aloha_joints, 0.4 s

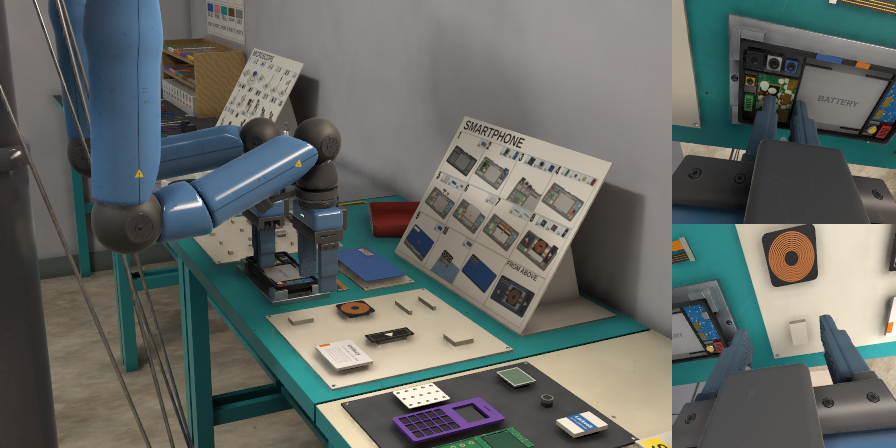R joints -9 -12 121 0 -110 9, 350 -172 67, -1 0 -100, 0 -100 0, 70. L joints -36 -7 111 0 -103 36, 332 33 33, 0 -1 -100, 0 -100 1, 18. Torso joints 702. Base. Camera -170 -1396 585, 39 87 -31, 91 -41 0
[-0.623, -0.122, 1.929, 0.007, -1.805, 0.623, 0.19, -0.161, -0.203, 2.114, 0.001, -1.916, 0.161, 0.74, 0.702, 0.000, 0.000, 0.000]

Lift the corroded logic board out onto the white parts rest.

[-0.623, -0.119, 1.922, 0.008, -1.805, 0.622, 0.09, -0.160, -0.202, 2.113, 0.001, -1.917, 0.161, 0.74, 0.702, 0.000, 0.000, 0.000]
